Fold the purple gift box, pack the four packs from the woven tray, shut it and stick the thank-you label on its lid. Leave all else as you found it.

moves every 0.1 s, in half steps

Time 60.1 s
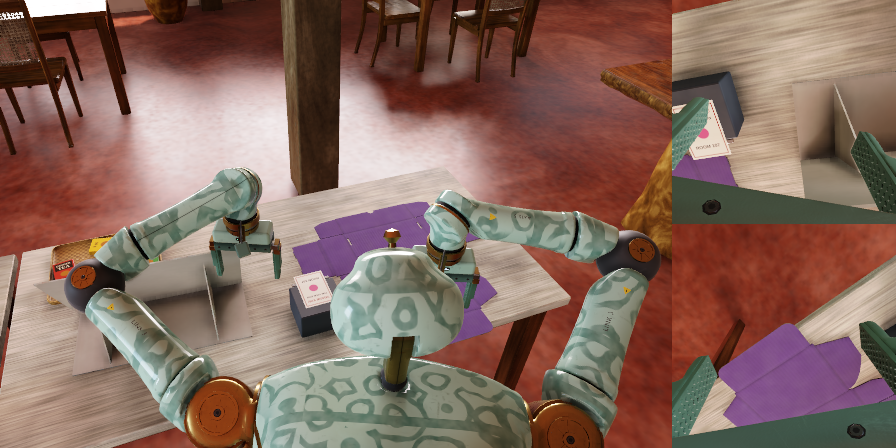C539 R547690425500600500400500507110e617641406 L452690445500600501400500507110e397656403

hold
R501500498 L501498498 B500499501
B500496502
B500493504
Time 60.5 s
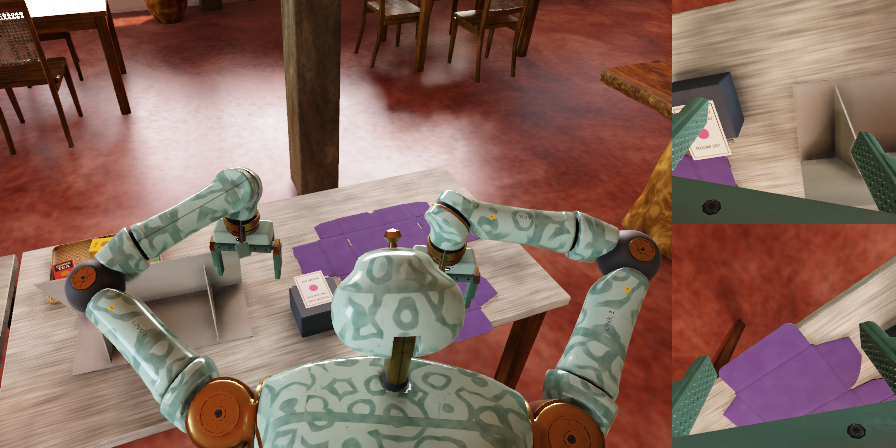C539 R547690425500600500400500507110e617642406 L453690445500600501400500507110e398656402

B500489506
B501485509
B501482511
L500500500 B501478513
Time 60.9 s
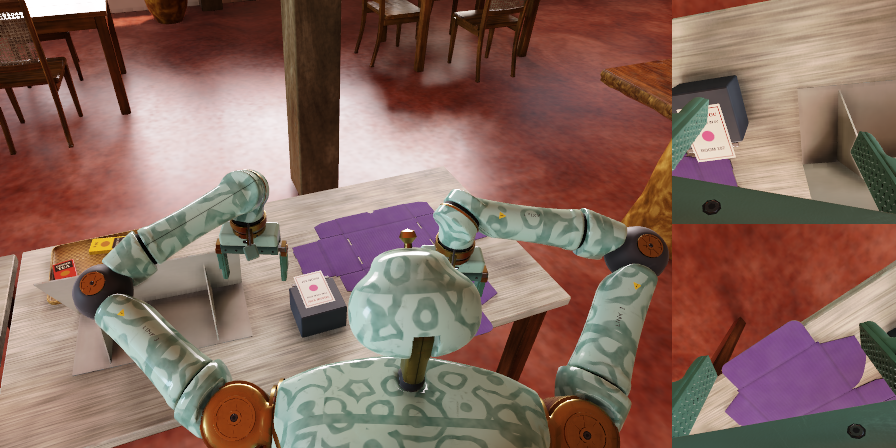C539 R552690426500600500400500504110e621642408 L456690443500600501400500504110e402656399

B501474515
R501498498 B501470517
B501468519
B502464522
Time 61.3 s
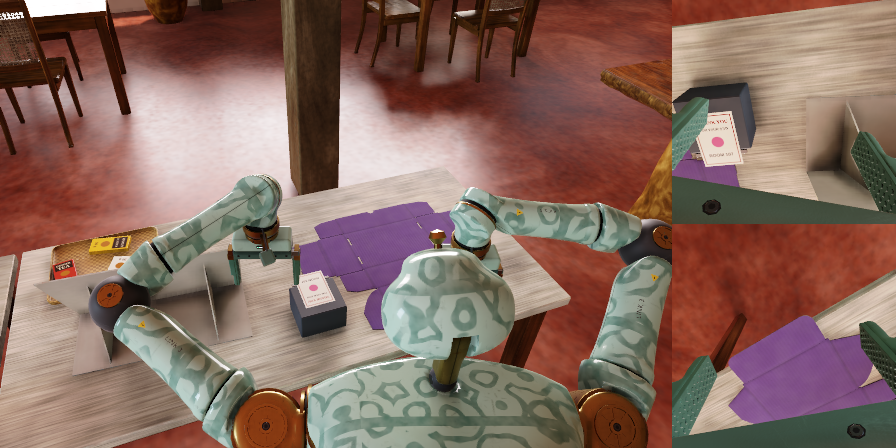C539 R559690427500600500400500498110e629641413 L463690439500600501400500499110e411656393

B502460523
B502457525
B502454527
B502452528
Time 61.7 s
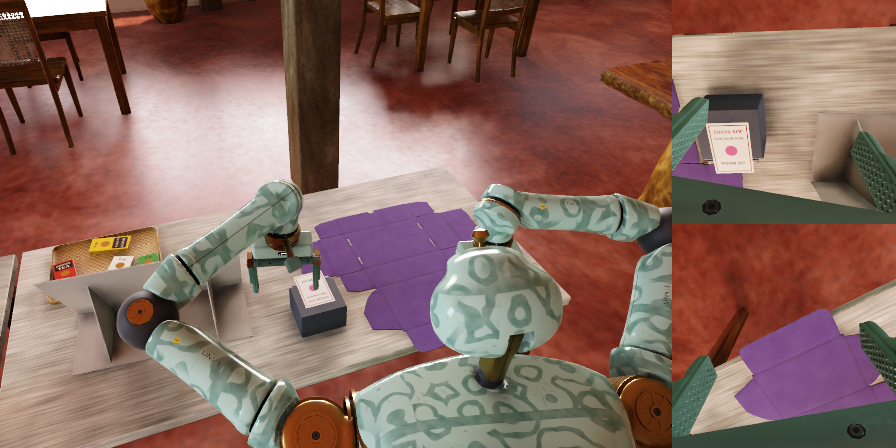C539 R570690430500600500400500491110e641641422 L474690435500600501400500491110e425656385

B503449530
B503446532
B503443533
B503441534
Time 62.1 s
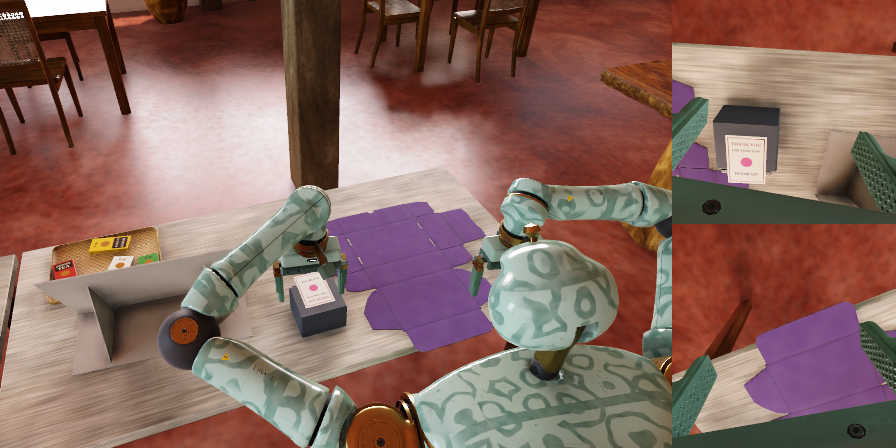C539 R584690435500600500402500481110e655641433 L487690430500600501402500481110e443656376

B504440535
B504438537
B504435539
B504434538
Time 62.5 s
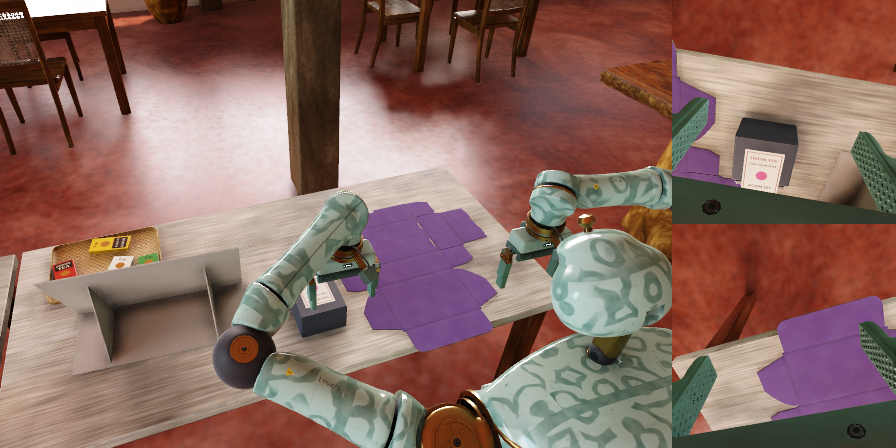C539 R599690443500600500405500470110e669641448 L503690427500600501405500470110e464656368

B504432540
B504431541
B504429541
B505428542
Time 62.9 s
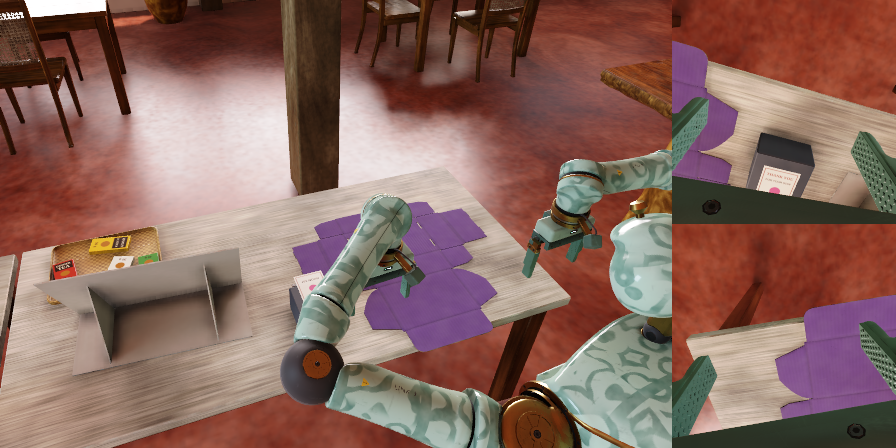C539 R614690452500600500409500459110e683641466 L521690425500600501409500459110e490656362

B505427543
B505428543
B505427543
B504426543
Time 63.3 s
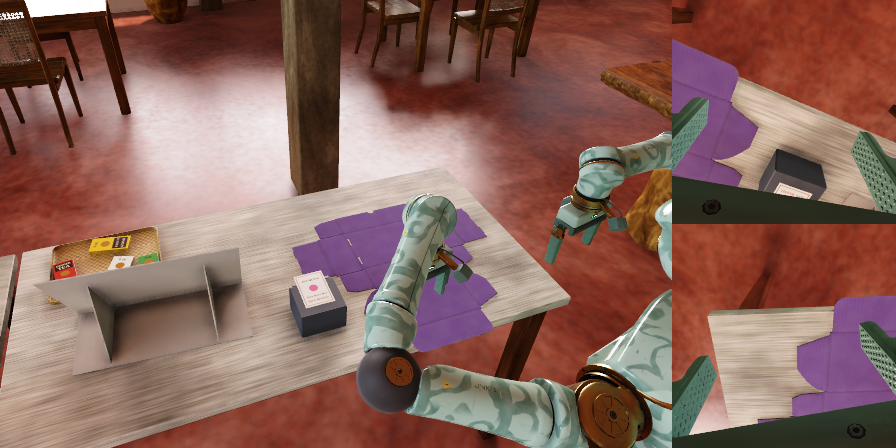C539 R628690465500600500415500447110e695641488 L540690425500600501415500447110e517656359

B504426543
B505427543
B505428542
B505428542
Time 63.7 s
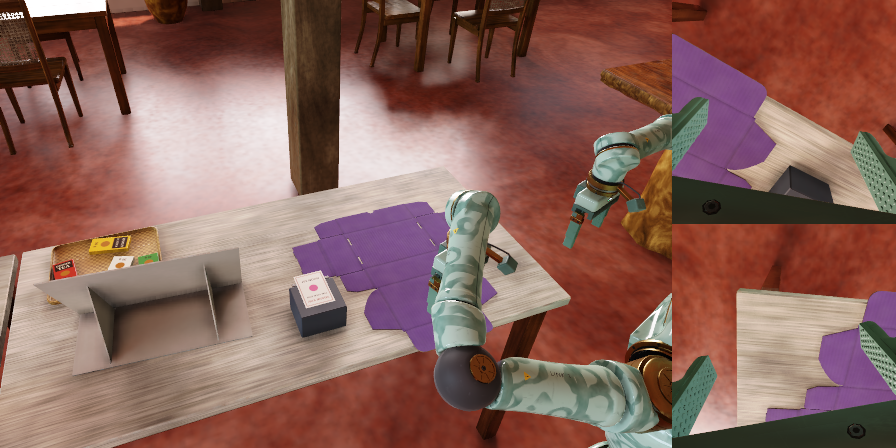C539 R641690479500600500423500437110e704641510 L559690429499600501423500437110e544656360

B504429542
B504431541
B504431540
B504432540
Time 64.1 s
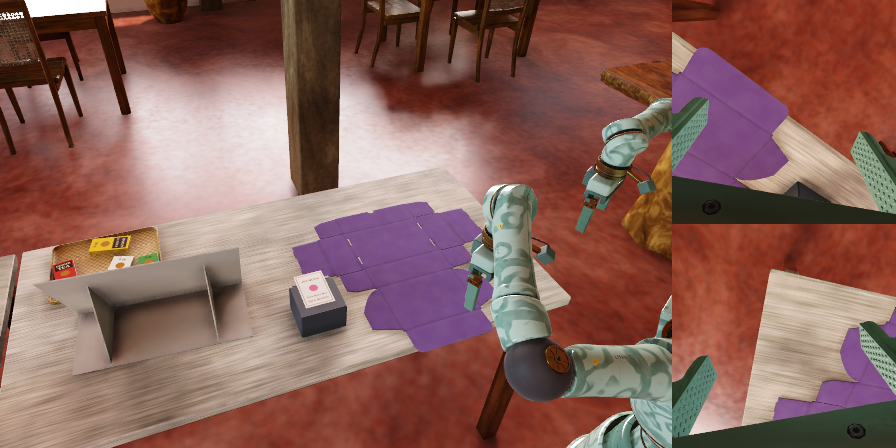C539 R652690494500600500431500427110e711641533 L576690434499600501431500428110e571656364

B504434539
B504436537
B504438536
B504440535
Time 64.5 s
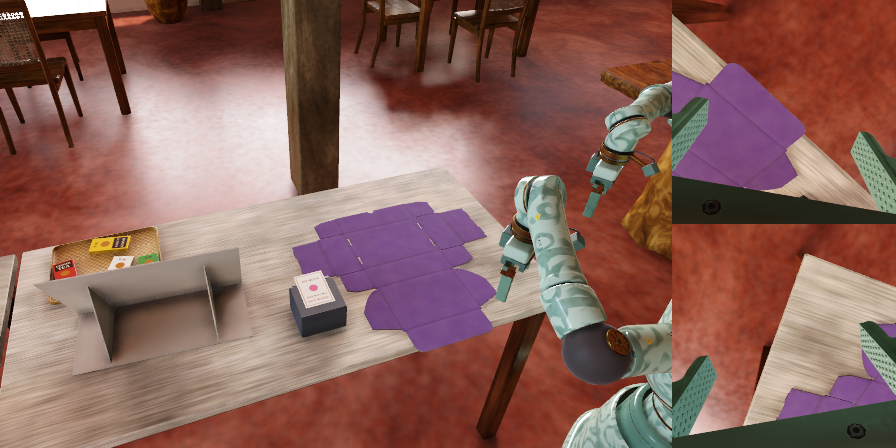C539 R660690509500600500440500420110e714641555 L591690440499600501440500420110e594656370

B503442534
B503444533
B503446532
B503449530
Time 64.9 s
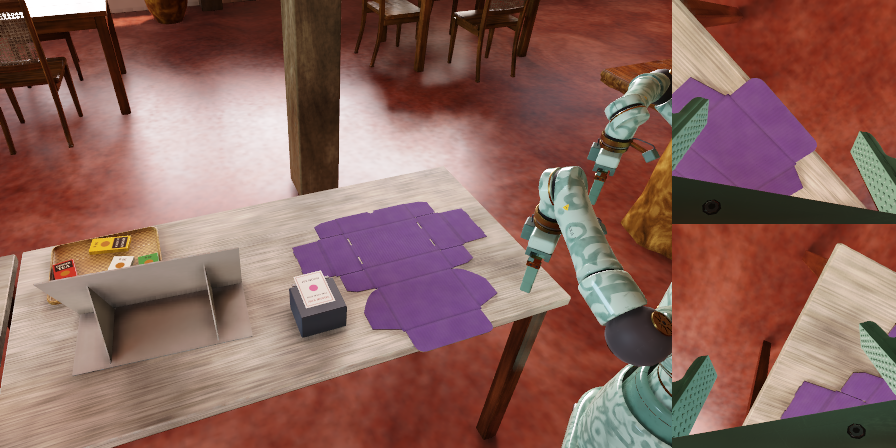C539 R665690522500600500448500415110e714641573 L604690447499600500448500415110e614656378

B502451528
B502455526
B502459524
B502461523
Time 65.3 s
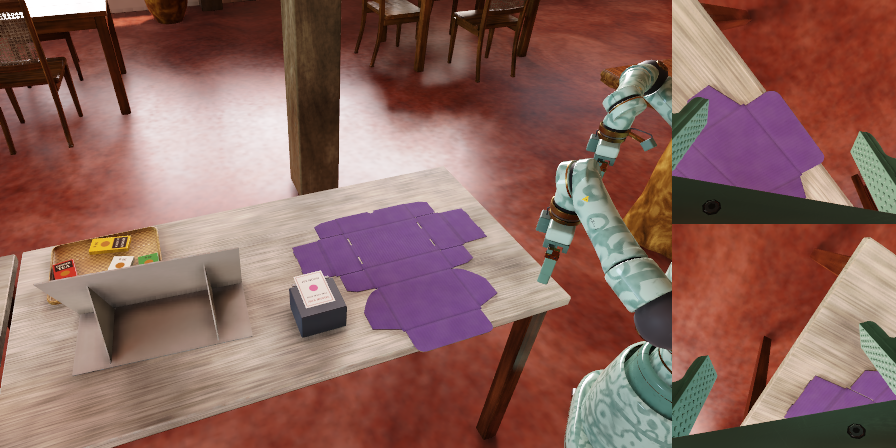C539 R669690533500600500455500411110e714641589 L613690454499600500454500411110e629656386

B502464522
B502467520
B501470517
B501474515
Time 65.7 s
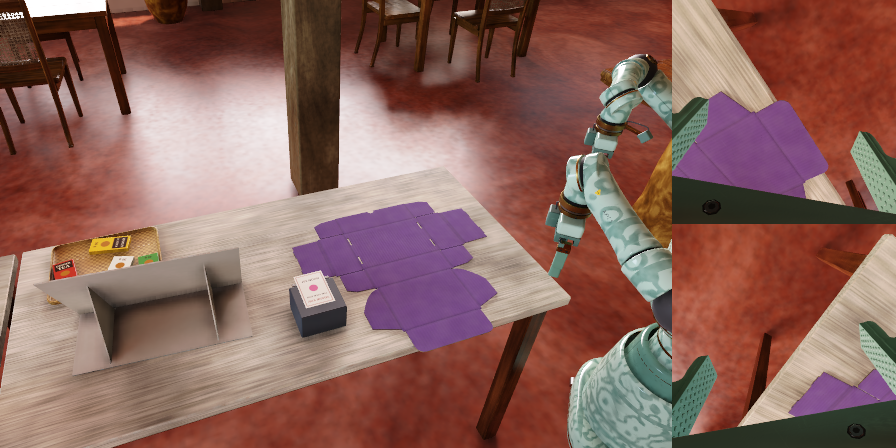C539 R670690542500600500460500408110e712641600 L620690459499600500460500409110e640656392

B501478513
B500481511
B500485509
B501489506
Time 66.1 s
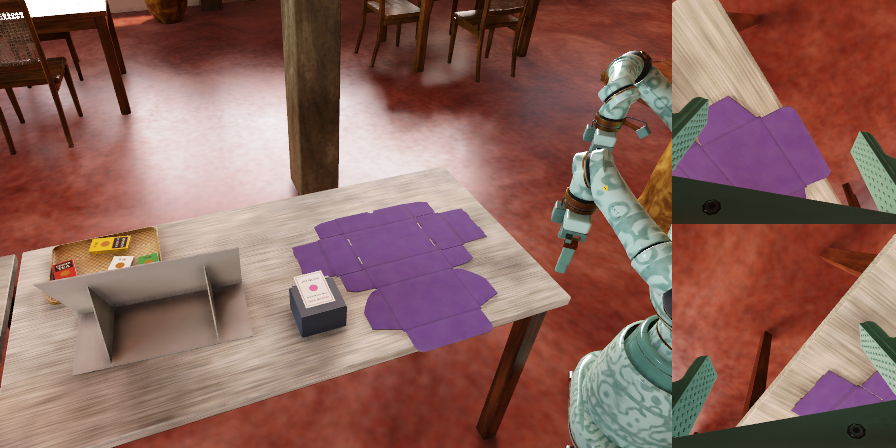C539 R671690546500600500463500407110e711641606 L623690462499600500463500407110e646656396

B501493504
B500497502
B500498501
B501496502
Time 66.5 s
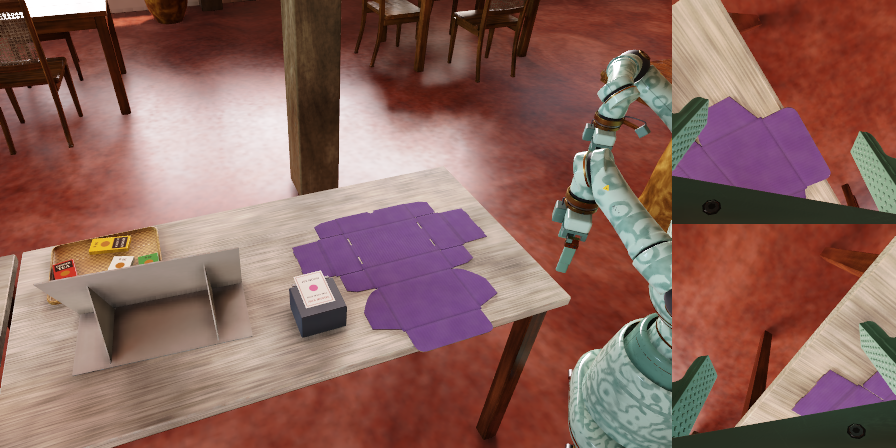C539 R671690547500600500463500407110e711641608 L624690462499600500463500407110e648656397

B503492503
B505487505
B506483507
B507479509
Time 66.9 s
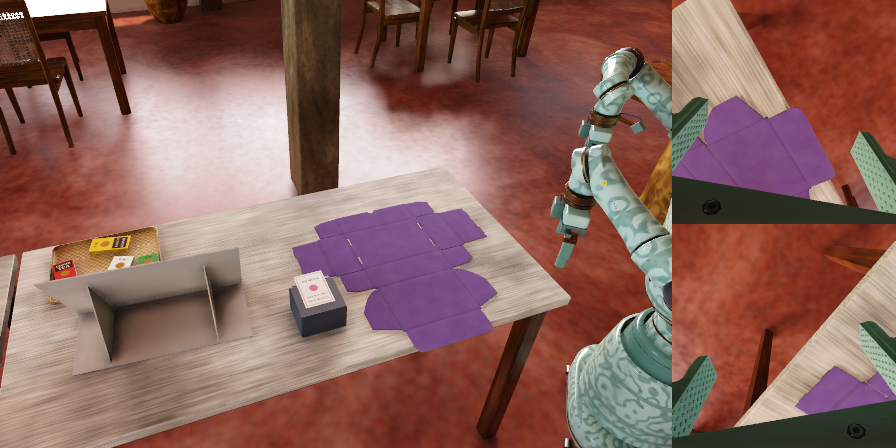C539 R670690552500600500465500406110e709641613 L624690467499600500465500406110e649656401

B509475510
B511471512
B512467514
B514464515
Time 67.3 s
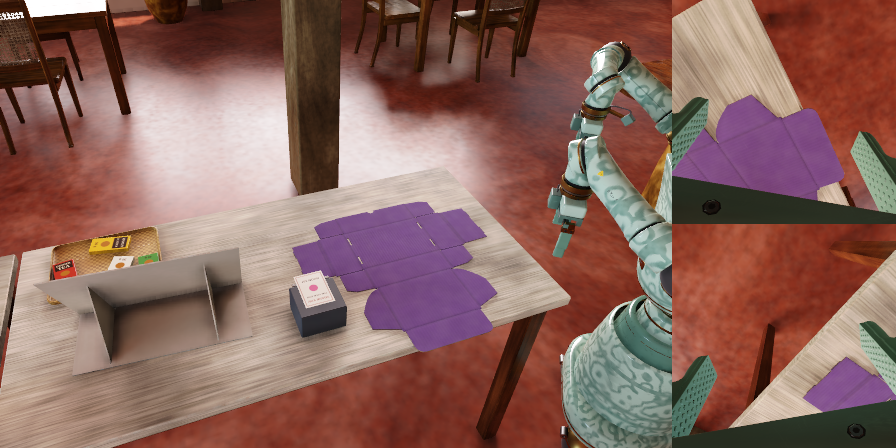C539 R668690563500600500469500405110e705641624 L625690476499600500468500405110e653656411

B515461516
B516456518
B517453519
B519450521
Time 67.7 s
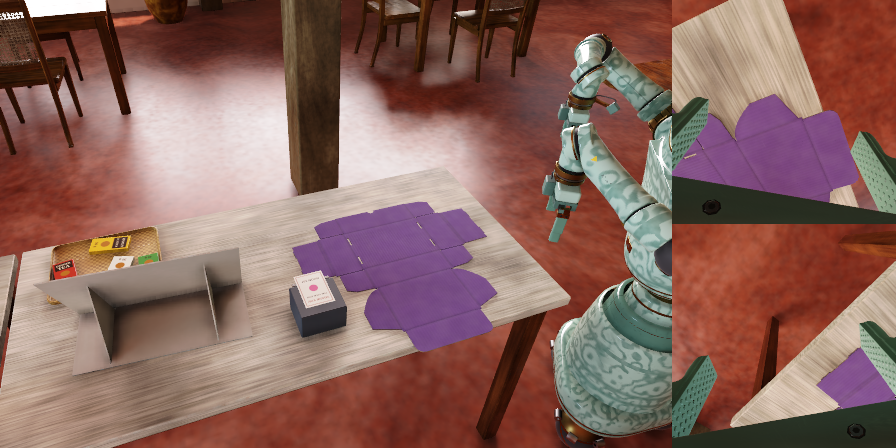C539 R665690578500600500474500404110e698641641 L627690489499600500474500404110e657656425

B520448522
B520445523
B522442524
B523440525
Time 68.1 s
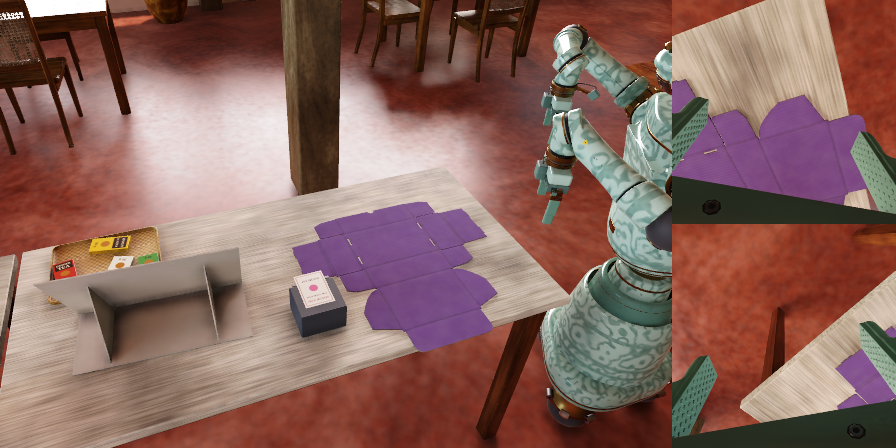C539 R658690597500600500481500402110e688641662 L627690506499600500480500402110e661656444

B523438526
B524435527
B525434527
B526432528
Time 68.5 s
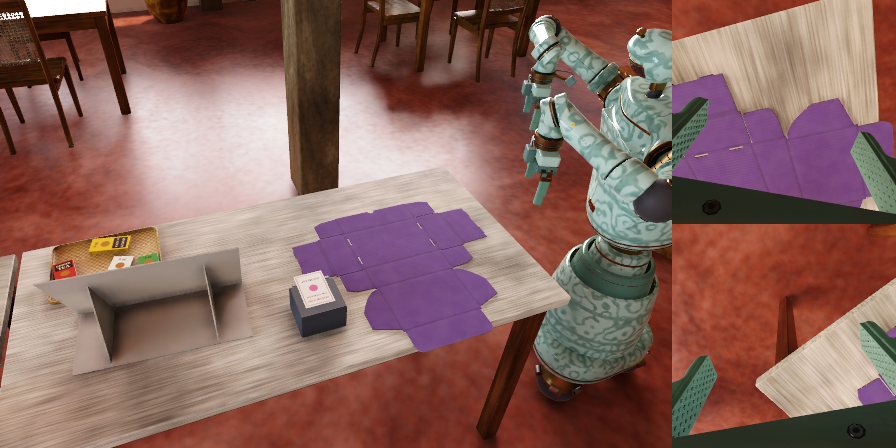C539 R651690616500600500488500401110e674641685 L626690523499600500487500401110e665656466

B526431528
B527430529
B527430529
B527430529
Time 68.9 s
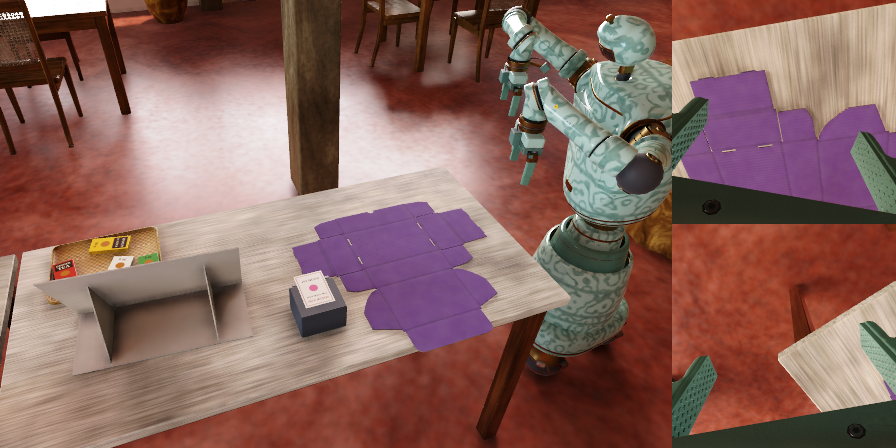C539 R638690642500600500497500400110e657641710 L622690546499600500497500400110e667656490

B528429530
B527430529
B527428530
B527430529
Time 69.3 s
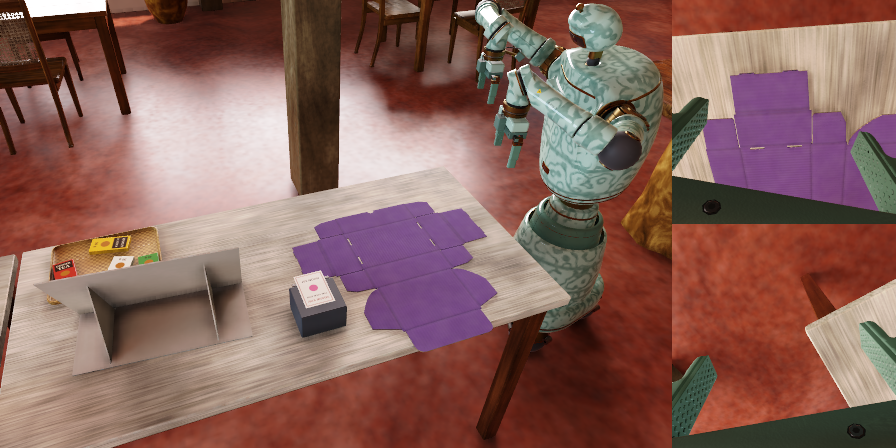C539 R625690664500600500506500400110e637641733 L618690567499600500506500400110e667656515

B527430529
B526431529
B526433528
B526433528
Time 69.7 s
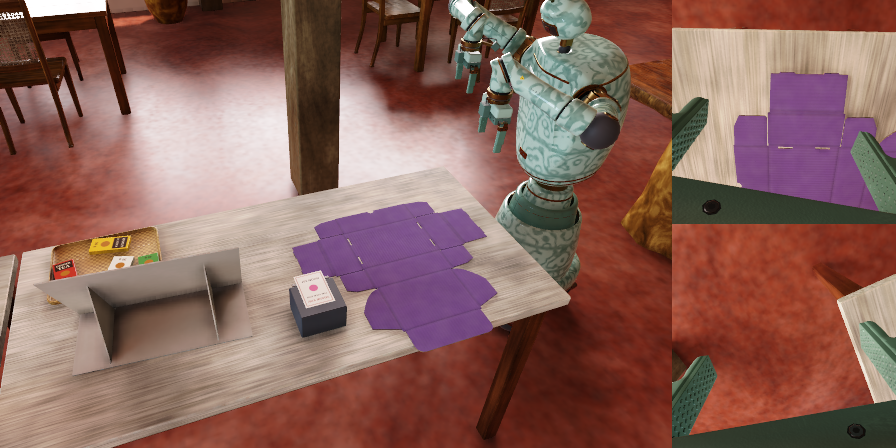C539 R610690683500600500515500401110e616641753 L611690586499600500515500401110e664656539

B525435527
B523438525
B522440525
B522442525
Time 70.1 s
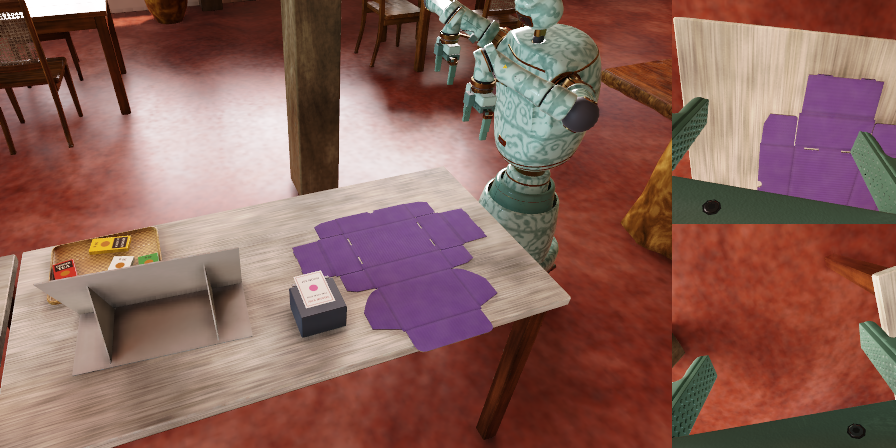C539 R595690700500600500523500403110e595641771 L604690604499600500522500403110e661656561

B521444523
B520448521
B519450521
B518453520
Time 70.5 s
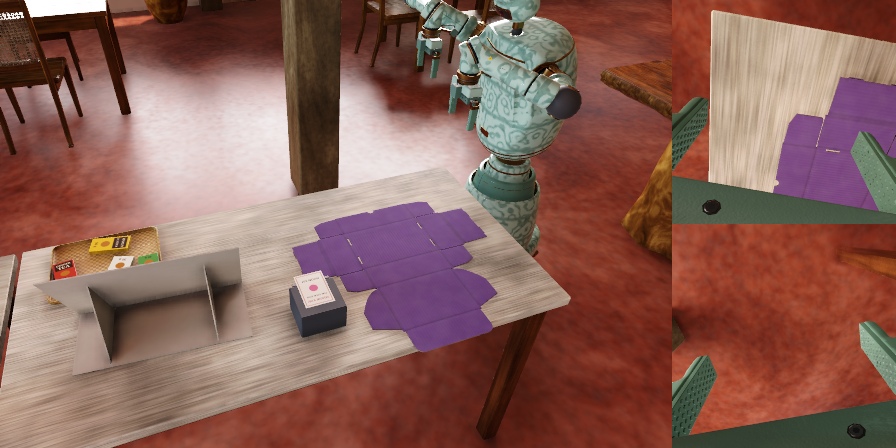C539 R581690713500600500529500404110e577641784 L596690617499600500529500404110e656656579

B516456518
B515459516
B513463515
B512467514
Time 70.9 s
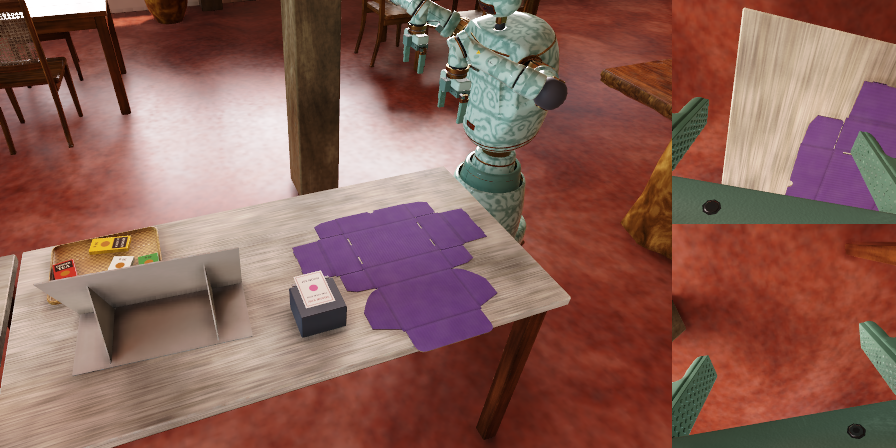C539 R570690723500600500534500406110e562641794 L590690628499600500533500406110e651656593

B511471512
B509474511
B508479509
B507482507
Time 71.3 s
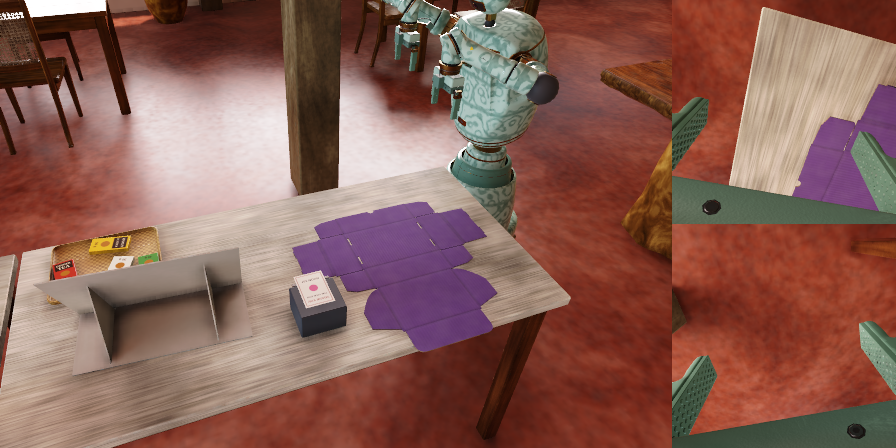C539 R564690728500600500536500407110e552641799 L586690634499600500536500407110e648656602

B505486505
B503491504
B502495502
B501498501
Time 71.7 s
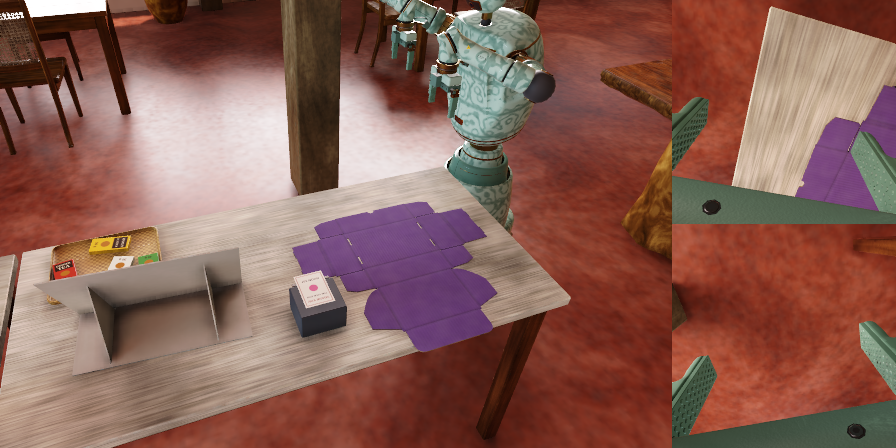C539 R561690730500600500537500407110e548641801 L585690636499600500537500407110e647656605

B501499502
B502497504
B503495507
B505493509
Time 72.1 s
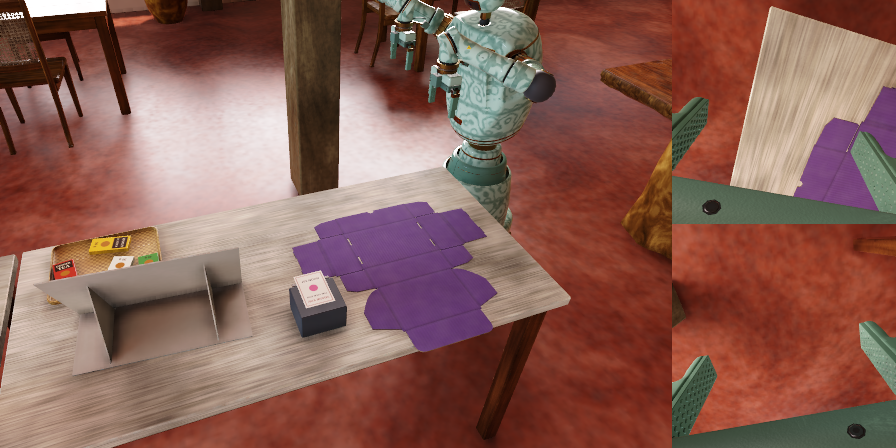C539 R560690729500600500539500408110e546641801 L585690636499600500539500408110e647656606

B506492511
B508490514
B509488516
B510486518
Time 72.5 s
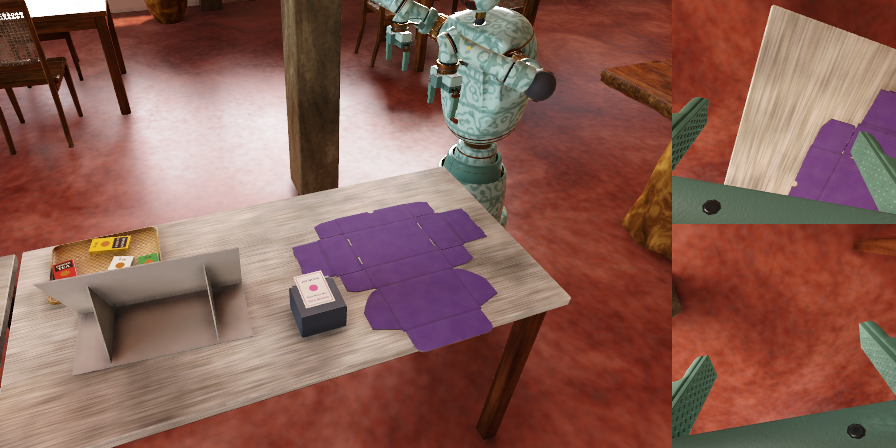C539 R556690728500600500543500410110e539641799 L585690635499600500542500409110e648656608

B511484521
B513483523
B514482525
B515480527
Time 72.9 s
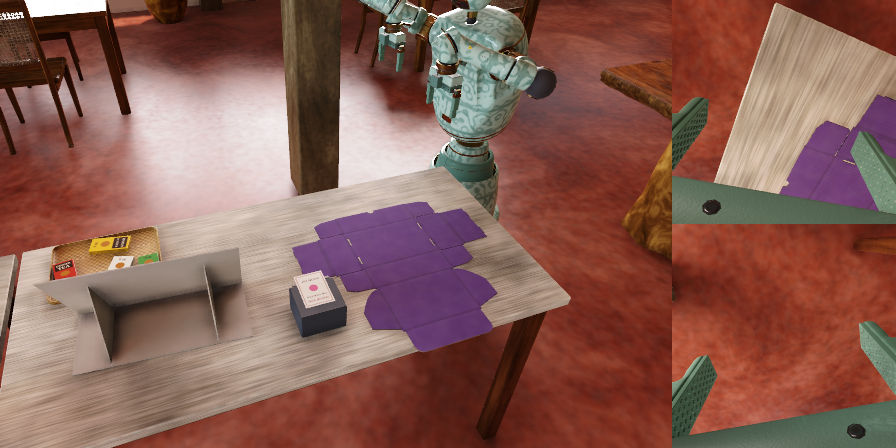C539 R549690725500600500549500413110e528641795 L585690635499600500549500413110e650656612

B516478529
B517476531
B518475533
B519475534
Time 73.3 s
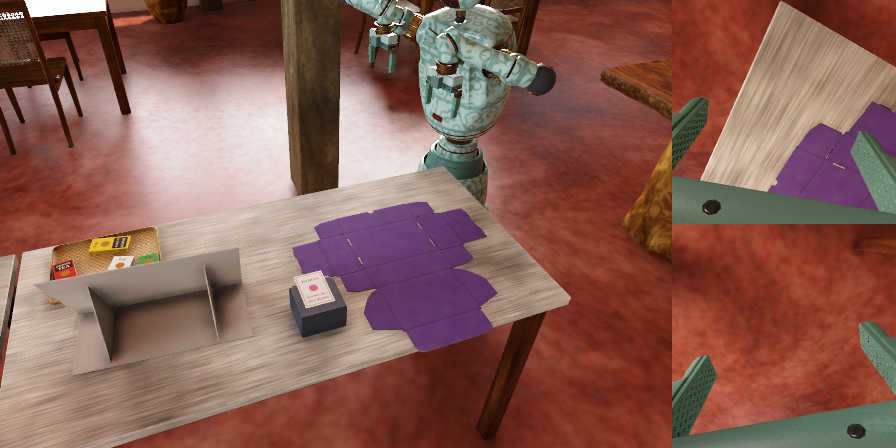C539 R542690722500600500556500417110e514641788 L584690635499600499556500417110e652656617

B521473536
B522471538
B523470540
B523470540
